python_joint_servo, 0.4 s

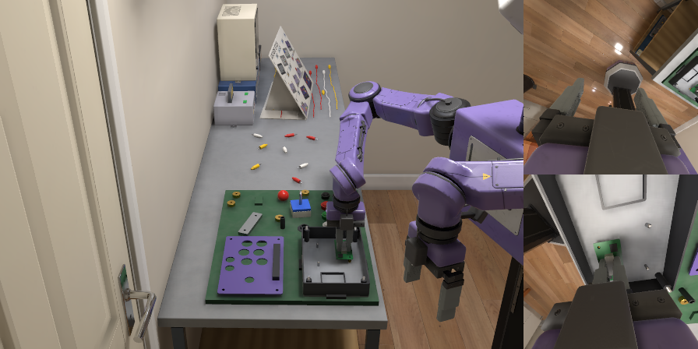R joints 71 76 89 134 -79 -95 20, 351 -251 48, 0 0 -100, 93 -36 0, 13. L joints 162 42 30 112 -18 -93 65, 439 242 307, 0 0 -100, 0 -100 0, 94. Torso joints 744. Base. Camera 939 897 982, -26 -83 -49, -95 32 -2
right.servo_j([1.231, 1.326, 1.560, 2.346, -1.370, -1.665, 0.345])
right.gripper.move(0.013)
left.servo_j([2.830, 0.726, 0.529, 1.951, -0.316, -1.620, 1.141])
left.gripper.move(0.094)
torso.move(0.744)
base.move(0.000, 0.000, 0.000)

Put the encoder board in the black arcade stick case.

right.servo_j([1.220, 1.326, 1.550, 2.340, -1.392, -1.649, 0.336])
right.gripper.move(0.000)
